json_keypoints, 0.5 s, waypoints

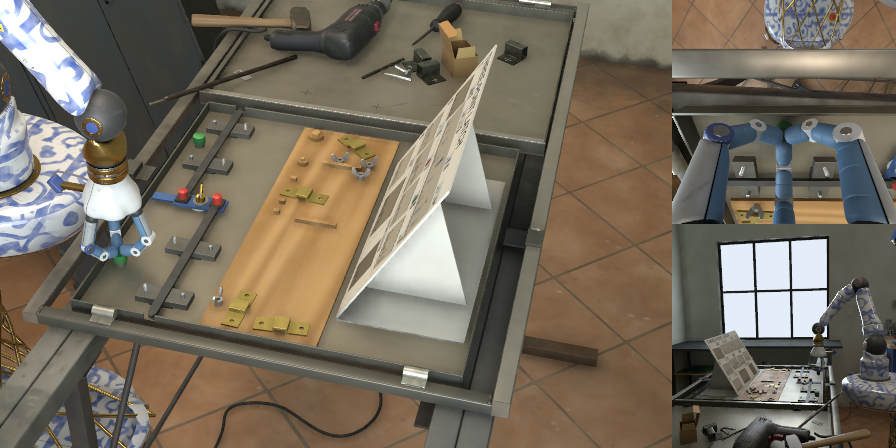R 347 -131 925, 0 -1 -100, 50 87 0, 5, tips 0 -10 131, 9 4 131, -9 5 131. Base. Camera 1014 -1362 2024, -20 77 -61, 97 26 1
{"arm": {"points": [347.2, -130.1, 1044.9, 341.2, -141.4, 924.9, 353.5, -120.2, 924.8], "thumb": [0.0, -10.2, 131.1], "index": [9.2, 4.5, 131.1], "middle": [-9.0, 5.2, 131.1]}, "base": [0.0, 0.0, 0.000]}

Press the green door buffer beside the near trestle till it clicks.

{"arm": {"points": [346.4, -130.5, 1037.7, 341.2, -140.0, 917.7, 351.5, -122.2, 917.7], "thumb": [0.0, -3.2, 126.6], "index": [-1.6, -0.9, 123.5], "middle": [2.0, -1.1, 123.5]}}
